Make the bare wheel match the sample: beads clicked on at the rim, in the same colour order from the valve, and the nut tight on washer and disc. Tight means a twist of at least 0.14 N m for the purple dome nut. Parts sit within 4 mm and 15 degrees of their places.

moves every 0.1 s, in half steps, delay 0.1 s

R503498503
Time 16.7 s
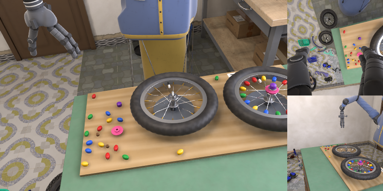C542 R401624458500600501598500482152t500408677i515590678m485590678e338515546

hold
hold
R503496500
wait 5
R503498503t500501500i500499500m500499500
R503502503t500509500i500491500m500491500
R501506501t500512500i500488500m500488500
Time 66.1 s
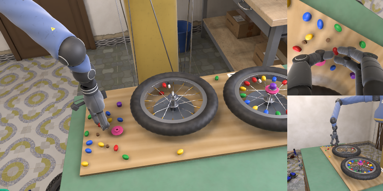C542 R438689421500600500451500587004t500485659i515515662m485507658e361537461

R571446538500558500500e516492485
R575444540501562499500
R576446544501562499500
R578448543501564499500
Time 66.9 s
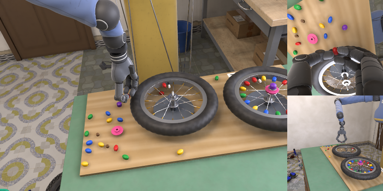C542 R469669438502600499540500592004t500485659i515515661m485507658e370536454

R578500543501564499500
R576508541501564499500
R573510541501562499500
R568510538500556497500e553528478
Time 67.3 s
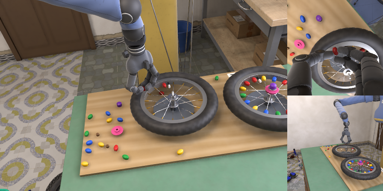C542 R485669446502600499577499564004t500484659i515515661m485507658e382541447

R559508535499550499500
R547506527500538500500
R533504521500528500500
R518498511499516499500
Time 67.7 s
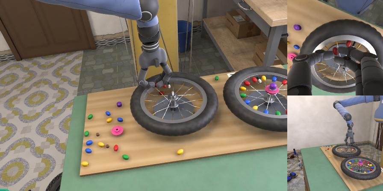C542 R496672453502600498593499536004t500484659i515515661m485507658e393547443

R507498505
R501498501500500500500
hold
hold
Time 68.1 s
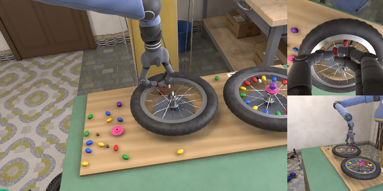C542 R497672453502600498595499532004t500484659i515515661m485507658e395548442

R497500508500502503500
R492506512500502506500
R491512514500502506500
R493514510
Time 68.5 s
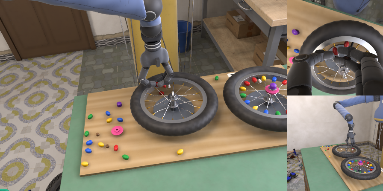C542 R496673455500600498595501531004t500484659i515515661m485507658e396548442

R495516507
R500518503
R501518501
R503514503
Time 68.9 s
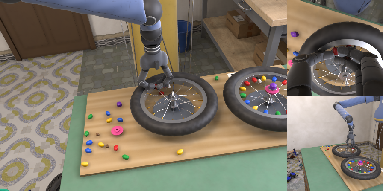C542 R495677455499600498595502530004t500484659i515515661m485507658e397551442

R503508503
hold
hold
hold
R501492504
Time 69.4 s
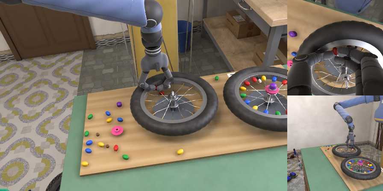C542 R495678455499600498595502530004t500484659i515515661m485507658e397552443

R501488504
R500488503
hold
hold
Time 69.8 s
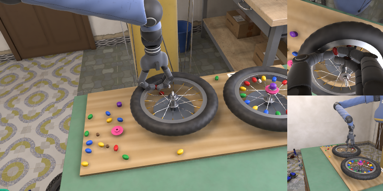C542 R495677456499600498595502530004t500484659i515515661m485507658e397552443

hold
R501502501494500500500
R500506503490500498500
R500506503492500500500
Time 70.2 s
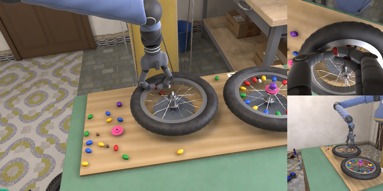C542 R495677455499600496595502530004t500484659i515515661m485507658e397552443

R500504503
hold
hold
R501496501
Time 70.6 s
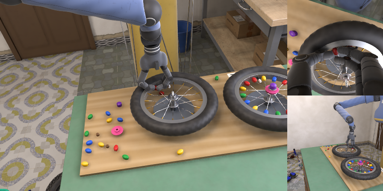C542 R495678455499600493595503530004t500484659i515515660m485507658e397553443

R501490501e492490500
R503488503
R503492503
hold
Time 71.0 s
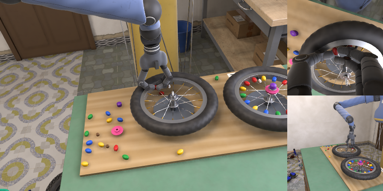C542 R495677455500600493595503530004t500484659i515515660m485507658e397551443

hold
R504500504
R505504506
R504506504
R503506503
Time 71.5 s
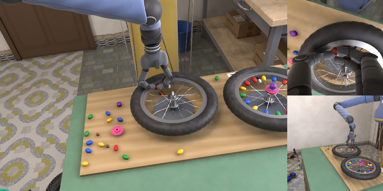C542 R495678456500600493595503530004t500484659i515515660m485507658e397552442

hold
hold
Rt500504499i500494497
Rt500501500i500498499
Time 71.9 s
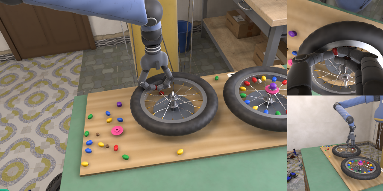C542 R495678456499600493595503530004t500484659i515515660m485507658e398552443

Rt500499500i500501500m500501500
Rt500498500i500502500m500503500
Rt500496500i500504500m500504500
Rt500495500i500505500m500505500
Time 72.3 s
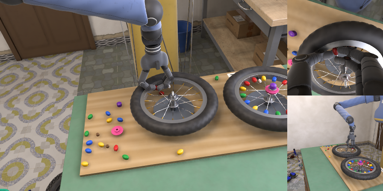C542 R495678456499600493595503530005t500484659i515515660m485508658e398552442

Rt500494500i500503500
Ri500501500
R500498503500498500500t500495501
R501492501501492499500t500496502
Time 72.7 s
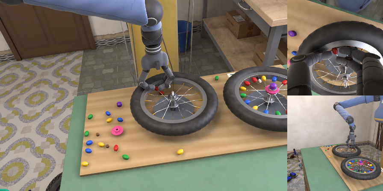C542 R496678456499600493595503530013t500480658i515519660m485513658e398553442

R503488497502484496500t500496502
R503488494503480494500t500499501m500502500
R503492497503480494500t500503500i500499500m500504501
R503494500502488496500m500504501
